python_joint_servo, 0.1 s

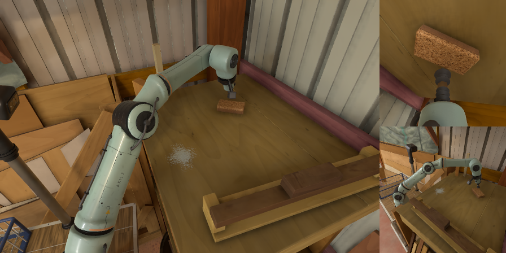R joints -54 45 -24 43 18 74 -56, 839 406 70, 27 22 -94, -96 -3 -28, 40. Camera 521 -298 533, 15 76 -63, 97 -23 -5
arm.servo_j([-0.936, 0.783, -0.424, 0.754, 0.313, 1.290, -0.986])
arm.gripper.move(0.040)

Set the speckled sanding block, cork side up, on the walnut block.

arm.servo_j([-0.929, 0.792, -0.415, 0.736, 0.316, 1.307, -0.980])
